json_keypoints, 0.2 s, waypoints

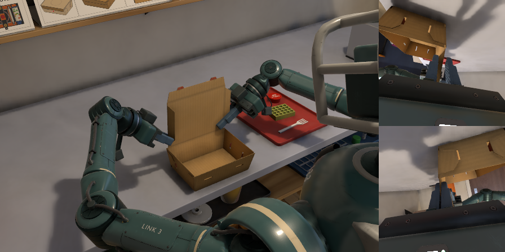R 590 -123 83, 3 85 -53, -100 4 0, 1. L 595 53 99, 1 -76 -65, 100 2 -1, 16. Base. Camera -258 570 789, 69 -48 -55, -57 -82 0
{"right": {"points": [585.6, -224.9, 147.0, 600.1, -123.7, 83.3, 579.3, -122.8, 83.3]}, "left": {"points": [594.0, 144.9, 176.2, 612.9, 53.5, 98.5, 576.5, 52.8, 99.0]}, "base": [0.0, 0.0, 0.000]}

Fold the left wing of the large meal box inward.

{"right": {"points": [584.7, -222.6, 146.6, 599.0, -121.5, 82.7, 578.6, -120.7, 82.7]}, "left": {"points": [605.2, 129.5, 177.2, 613.1, 37.0, 99.6, 581.1, 39.4, 100.0]}, "base": [-0.1, 0.1, 0.000]}
